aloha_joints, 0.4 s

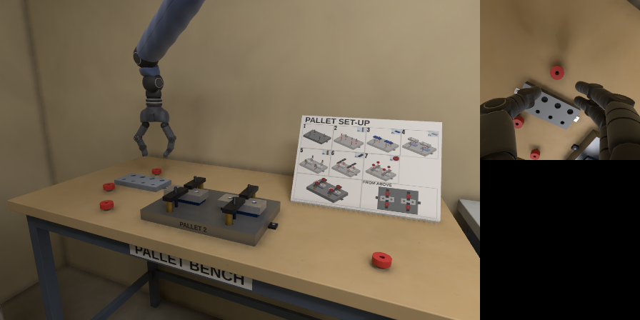R joints 96 17 -122 73 -62 14 -130, 904 -100 964, -2 1 -100, 14 -99 -1, 61, tips 0 -46 177, 15 37 178, -15 38 178. Torso joints 872. Base. Camera -187 -543 1239, 96 10 -26, 10 -99 1
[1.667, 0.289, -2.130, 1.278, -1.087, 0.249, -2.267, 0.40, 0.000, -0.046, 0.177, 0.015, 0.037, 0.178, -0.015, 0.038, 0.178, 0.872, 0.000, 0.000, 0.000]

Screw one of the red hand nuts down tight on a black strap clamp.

[1.625, 0.244, -2.157, 1.202, -1.046, 0.250, -2.351, 0.29, 0.000, -0.037, 0.177, 0.015, 0.034, 0.178, -0.015, 0.034, 0.178, 0.872, 0.000, 0.000, 0.000]
